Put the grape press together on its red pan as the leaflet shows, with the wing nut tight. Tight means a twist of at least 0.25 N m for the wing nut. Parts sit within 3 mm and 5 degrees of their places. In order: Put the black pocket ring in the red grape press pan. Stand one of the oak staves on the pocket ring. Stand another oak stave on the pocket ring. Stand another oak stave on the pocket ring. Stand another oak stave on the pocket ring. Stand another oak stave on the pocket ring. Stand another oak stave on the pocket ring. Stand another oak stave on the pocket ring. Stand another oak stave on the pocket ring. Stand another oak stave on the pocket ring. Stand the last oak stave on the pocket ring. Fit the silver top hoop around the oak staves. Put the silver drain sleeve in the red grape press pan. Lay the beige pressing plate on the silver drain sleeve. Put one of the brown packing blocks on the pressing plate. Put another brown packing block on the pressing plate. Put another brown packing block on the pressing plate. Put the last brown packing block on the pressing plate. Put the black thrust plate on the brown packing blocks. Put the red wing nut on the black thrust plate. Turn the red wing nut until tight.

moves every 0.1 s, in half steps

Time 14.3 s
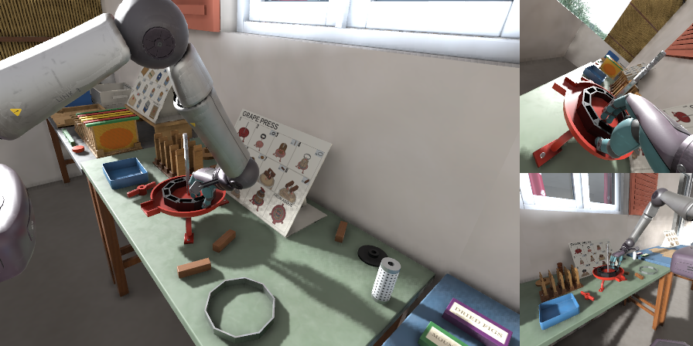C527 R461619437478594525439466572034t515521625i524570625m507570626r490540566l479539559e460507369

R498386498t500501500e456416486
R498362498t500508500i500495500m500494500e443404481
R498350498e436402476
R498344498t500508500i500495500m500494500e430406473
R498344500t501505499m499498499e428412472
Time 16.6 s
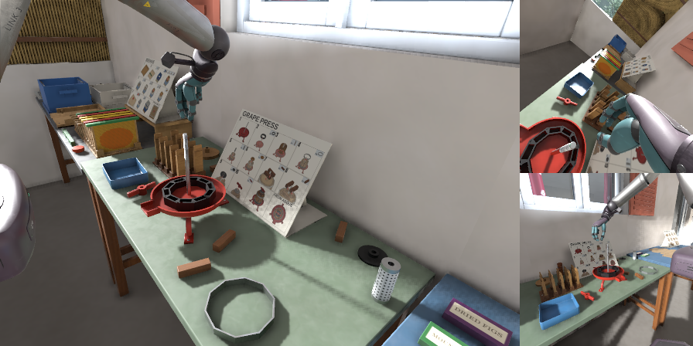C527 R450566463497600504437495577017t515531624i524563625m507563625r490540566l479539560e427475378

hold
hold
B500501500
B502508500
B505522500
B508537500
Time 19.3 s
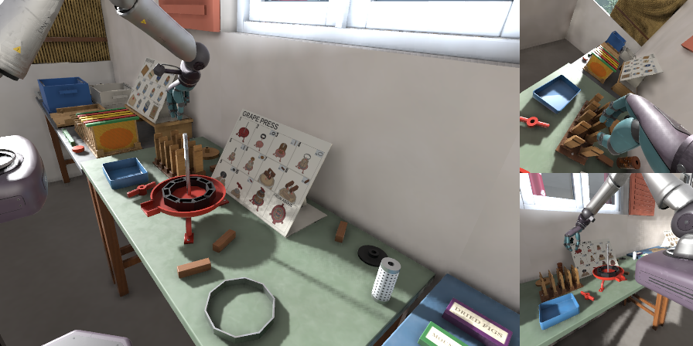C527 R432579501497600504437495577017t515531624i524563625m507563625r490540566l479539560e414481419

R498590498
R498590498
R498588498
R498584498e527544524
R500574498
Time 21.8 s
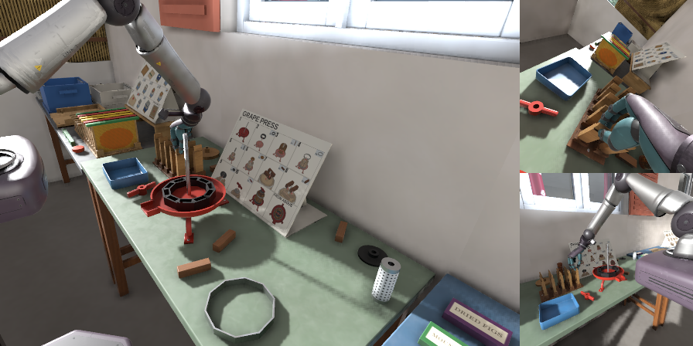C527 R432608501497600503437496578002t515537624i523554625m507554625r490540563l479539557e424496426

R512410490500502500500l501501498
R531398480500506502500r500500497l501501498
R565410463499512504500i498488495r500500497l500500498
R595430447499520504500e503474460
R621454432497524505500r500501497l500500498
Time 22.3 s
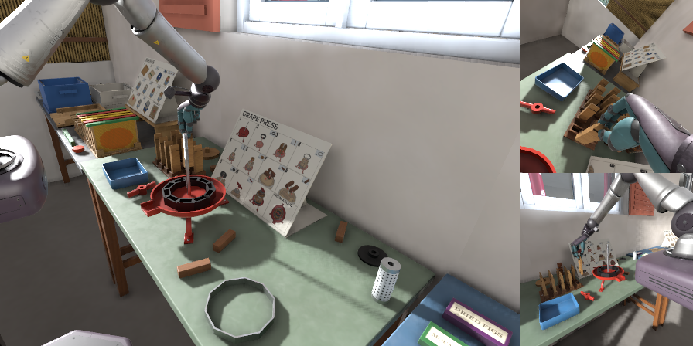C527 R443591495496600503443495582001t515537624i524553625m507553625r490540559l479540554e421487419

R632468422496528507500
R630474410496530507500
R619478395498532508500t503523491i497490496r500501499l500501499
R593478375498534508500
R561476360498536508500e497464428
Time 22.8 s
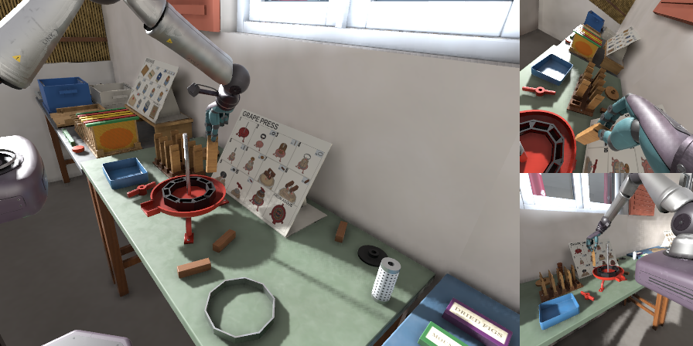C527 R467586475491600503462494592001t515537624i525553626m507553625r490541557l478541552e427487409

R520476349498536508500r499501499l500501499e475446425
R486476346498534508500
R462478346498532508500
R449480350498530508500
R446486363498526508500
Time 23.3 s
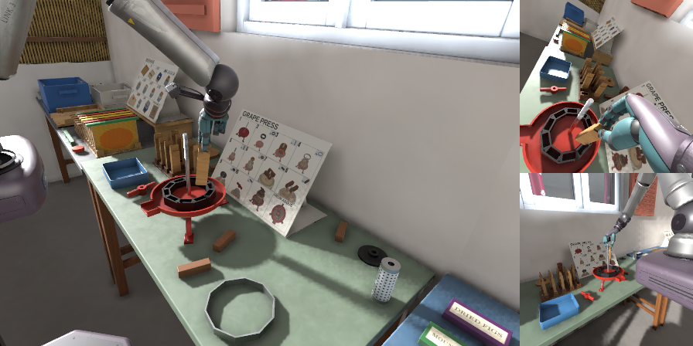C527 R463582445486599505485493599001t515537624i525553626m507553625r490542556l478542551e419474393

R450492383501522506500
R461510416501516506500
R475526445499510504500
R488528471
R495518487
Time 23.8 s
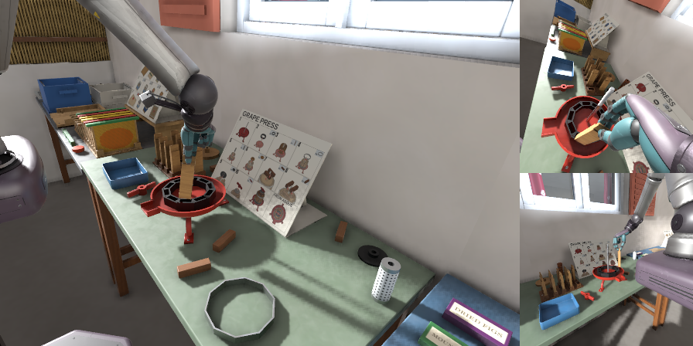C527 R457584431484599506495493600001t515537624i525553626m507553625r490542556l478542551e414470386

hold
hold
hold
R496504509500502500500
R494508519
R493512523500504500500
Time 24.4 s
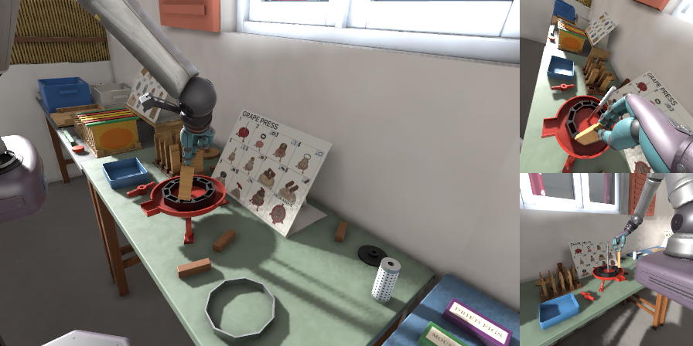C527 R456586432484598506496493600001t515537624i525553626m507553625r490542556l478542551e414470386

R496512520
R497508514i496489495r500501500
hold
hold
hold
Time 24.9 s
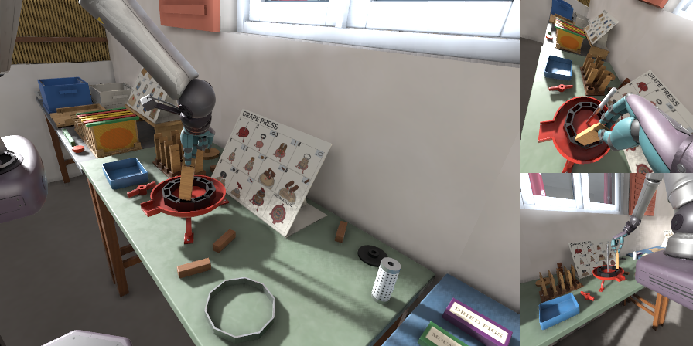C527 R456587434484599506497493600001t515537624i523554625m507553625r490543556l478542551e415471387

hold
R498500498500498500500
R498500498500494502500
R498502498500492502500
R500504500
R498506500
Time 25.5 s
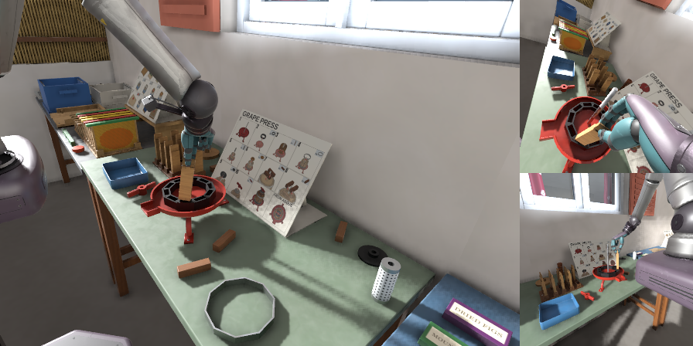C527 R456587434483598505494494600001t515537624i523554625m507553625r490543556l478542551e416472387

R498506500
R500504498
R502502498
R504502499
R506502499
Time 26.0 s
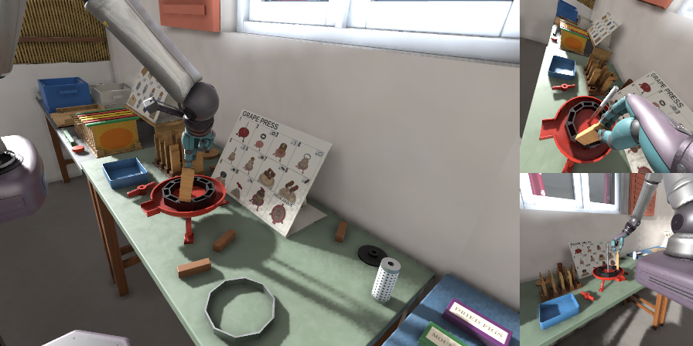C527 R456588434483598505493494600001t515537624i523554625m507553625r490543556l478542551e417472387

R502500500500500498500
R496500499501500494500
R490500498502500490500
R484500497501500488500
R484502499501500488500
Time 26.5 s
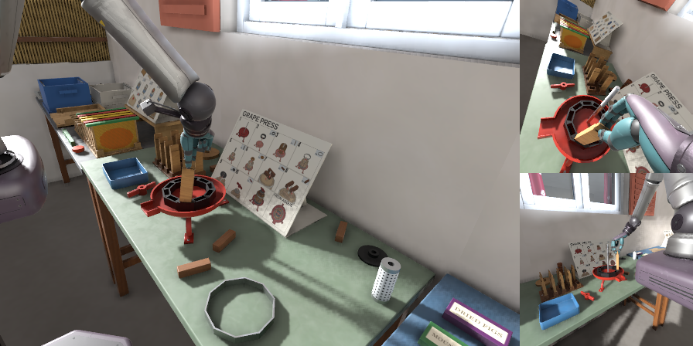C527 R456589434487599506493493600001t515537624i523554625m507553625r490543556l478542551e416471386

R486502499500500490500
R490504500500500492500
R490504498501500494500
R490506498501500494500
R488506497502500492500
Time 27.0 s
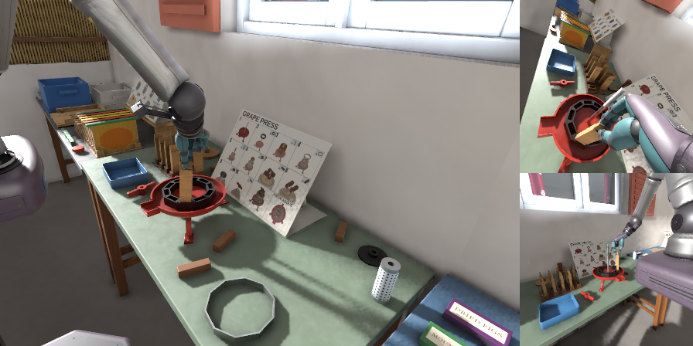C527 R453590434493600506492493599001t515537624i523554625m507553625r490543556l478542551e414470386

R488508499500500492500
R486508499500500490500
R488508497
R492510498
R496512499
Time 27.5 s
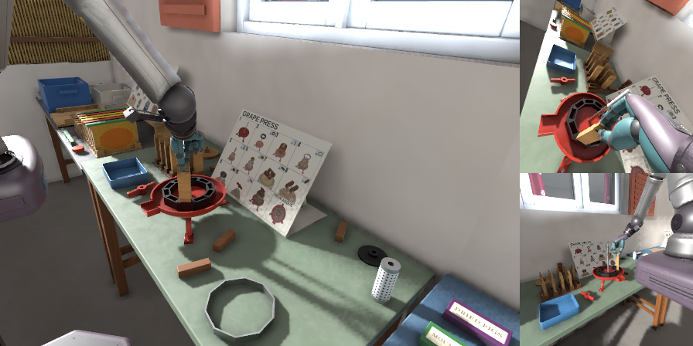C527 R452591434498600506492494599001t515537624i523554625m507553625r490543556l478542551e413469385

R498514500500500498500e507506506
R498514500t501513496i499494498m499494497
R498514500t500501500i500499500m500499500
R498512500t500498500i500502500m500502500
Rt500496500i500504500m500504500
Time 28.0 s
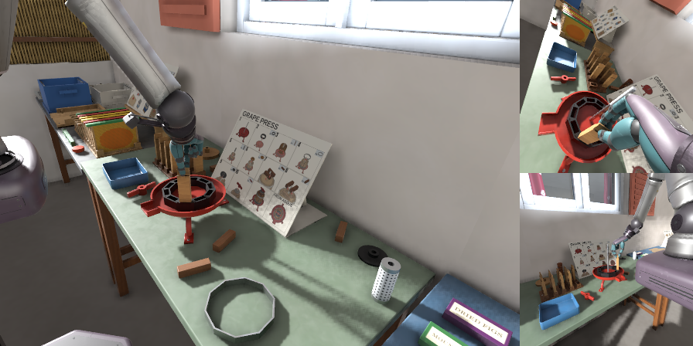C527 R451594434499600506492493599004t515535625i523555626m507554626r490543556l478542551e414471385

Rt500494499i500508499m500509499r500499502l500499501
Rt500494500l501498503
Rt500498500m500505500r500498506l501498506
Rt500501500i501501500r500499504l500500504
R500496500t500501500i501501500l500499503
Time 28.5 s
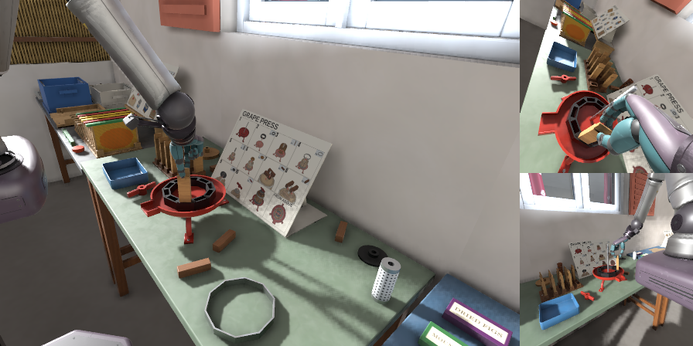C527 R451595434499600506492493599018t515530624i523562625m507563625r490541561l478540556e415471385

R500470500r500500502l500500502
R500438500r500500502
R500396502500498500500r500500502l501500502
R498368508r500500502
R496362526500494500500r500500502
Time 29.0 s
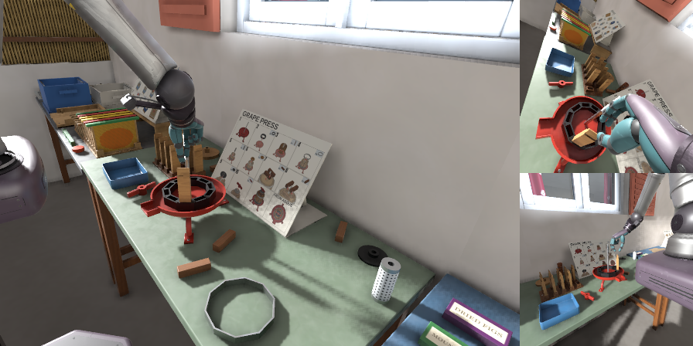C527 R452581434499600507492493599018t515530624i524563625m507563625r490541564l479539558e404465385

R493374550500488500500l500500501
R492418584498480502500
R490464614498474502500r500499501
R489516635498470502500
R489550643500468500500
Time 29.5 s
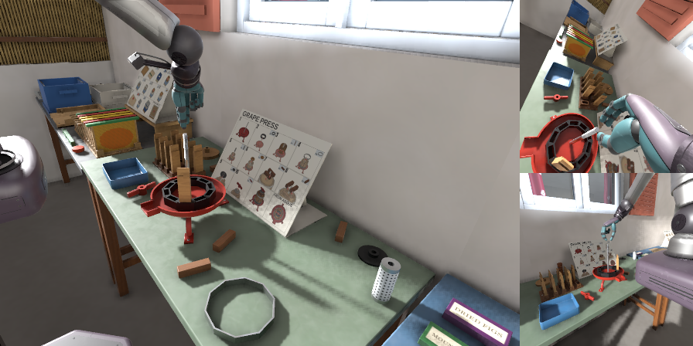C527 R450566451498600505478495598018t515530624i524563625m507563625r490540566l478539559e399463389

R487570645500466500500
R487578646502466498500
R487582646500466498500e581576597
R487582646500468498500e571584606
R487584645500468498500e560594609
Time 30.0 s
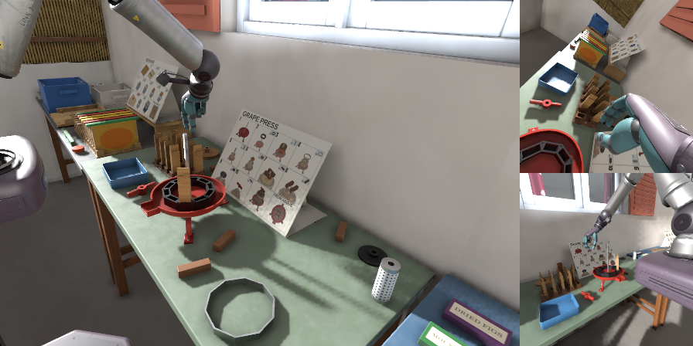C527 R448581481497600504456495590018t515530624i524563625m507563625r490540566l478539559e417477406

R487582643500468498500e552604610
R488582639502468498500e542612609
R488578628502470498500
R491576598502478498500
R493570562500486498500
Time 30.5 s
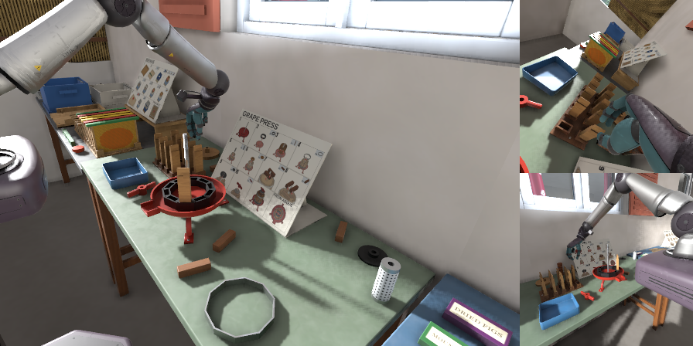C527 R446598508496600503438495578018t515530624i524563625m507563625r490540566l478539559e425499428

R496550530
hold
R500510502
R498502500502500500500
R498500498
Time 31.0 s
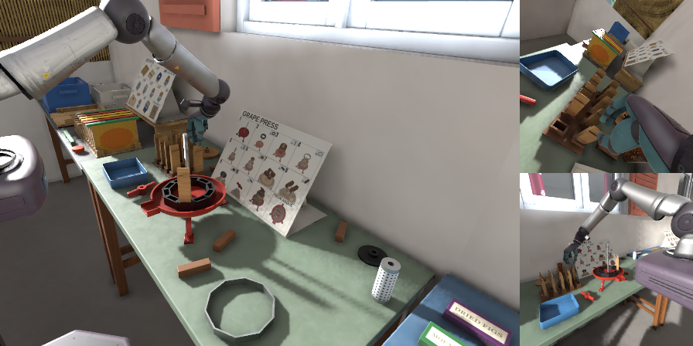C527 R446604512497600503436496576018t515530624i524563625m507563625r490540566l478539559e427505432

hold
R500504498
R502514498
R502526498
R500530498
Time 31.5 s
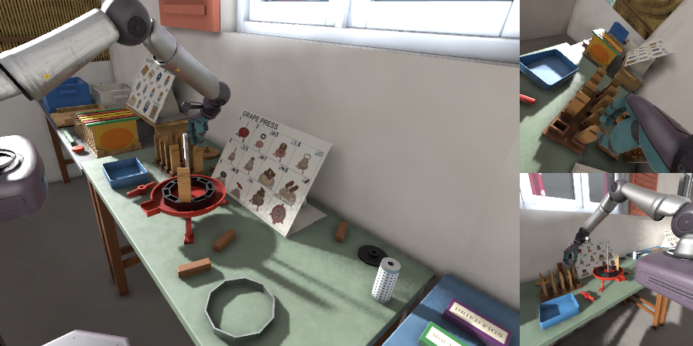C527 R446606512496600503436495576018t515530624i524563625m507563625r490540566l478539559e427506432

R498526498t500505500i500496500m500495500
R498516498
Rm500495500
Rt500504500i500496500m500495500
Rt500504500i500496500m500495500
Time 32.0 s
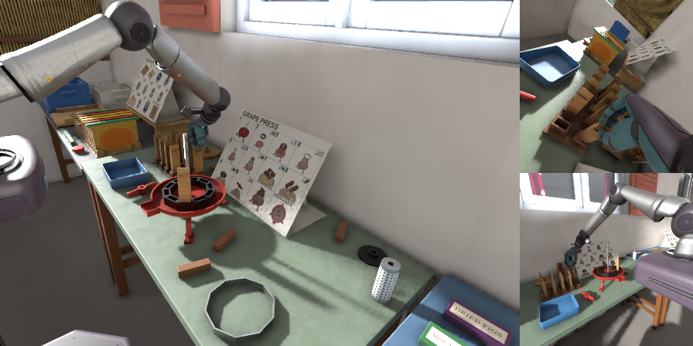C527 R446610512496600503436495576007t515535624i524559625m507557625r490540566l478539559e428509433

Rt500504500i500496500m500495500
Rt500499500i500496500m500500499
hold
Rt501510497i499498499m499495498r500500499
Rt502520493i498495497m499490496r500500497l500500498
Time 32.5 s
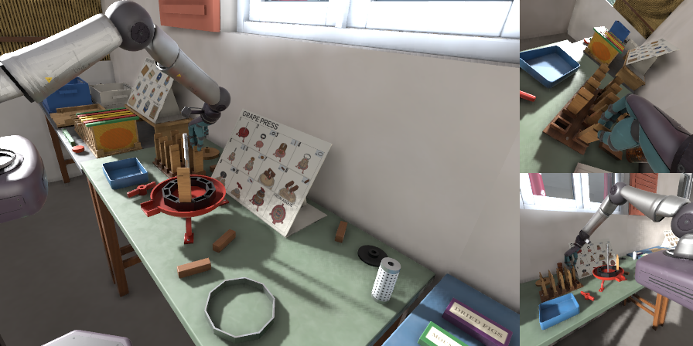C527 R446610512496600503436495576005t515535625i524555625m507555625r490540566l478539559e428509433

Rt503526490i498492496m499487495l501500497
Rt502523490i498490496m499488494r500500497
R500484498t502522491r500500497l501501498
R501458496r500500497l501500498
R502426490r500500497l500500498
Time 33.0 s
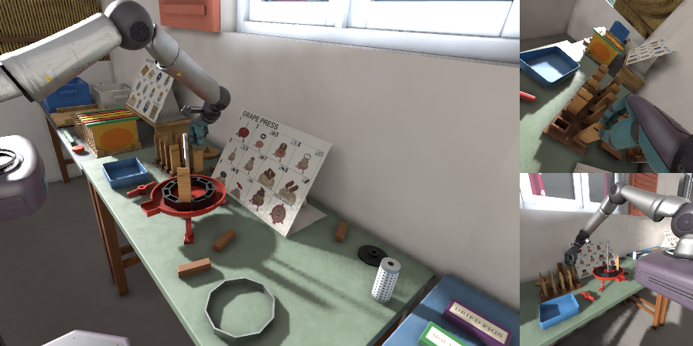C527 R446608512496600503436495576002t516538624i524555625m507554626r490540561l479540556e428507432

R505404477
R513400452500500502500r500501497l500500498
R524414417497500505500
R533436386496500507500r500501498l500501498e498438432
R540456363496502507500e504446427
